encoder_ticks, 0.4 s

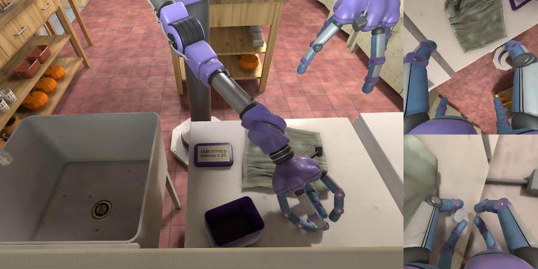R joints 55 -2 24 6 -23 49, 981 -227 43, 86 3 -50, 38 -69 61, 41, tips 0 -37 178, 24 0 173, 0 24 173, -34 7 177. L joints 73 -21 43 64 -160 156, 737 18 282, 0 0 -100, -36 -93 0, 195, tips 0 110 179, 110 0 179, 0 -110 179, -110 0 179. Camera 994 -575 643, -55 32 -77, 54 84 -4
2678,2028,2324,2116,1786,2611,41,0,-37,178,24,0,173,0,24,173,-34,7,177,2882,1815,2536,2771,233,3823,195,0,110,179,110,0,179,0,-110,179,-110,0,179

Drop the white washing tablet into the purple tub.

2633,2028,2439,2136,1704,2632,26,0,-29,175,23,0,173,0,23,173,-23,0,173,2882,1815,2536,2771,233,3823,195,0,110,179,110,0,179,0,-110,179,-110,0,179
